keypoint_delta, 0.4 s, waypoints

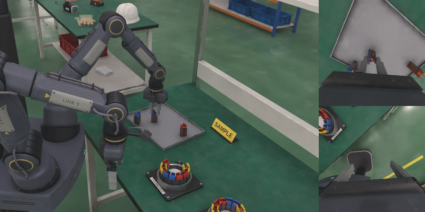R -98 714 810, 0 100 0, -5 0 -100, 110. L 17 916 1480, 0 100 0, 91 0 -42, 24. Base. Camera 980, 2 51 86, 100 -4 0

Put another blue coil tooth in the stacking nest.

R500500500 L501494500476500511520500490 B500500500
